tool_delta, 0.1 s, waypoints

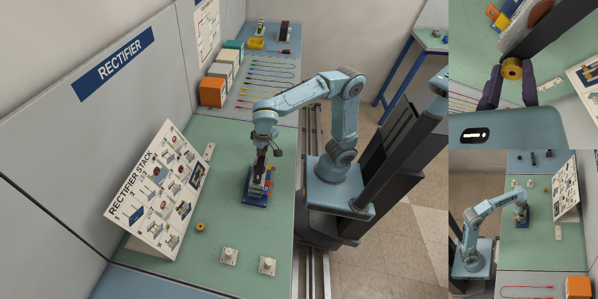R 123 651 595, 0 100 0, -73 0 -68, 29. Base. Camera 1684, -2 73 69, 100 3 0

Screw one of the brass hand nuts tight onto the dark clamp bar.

R491497501500500576471 B500500500
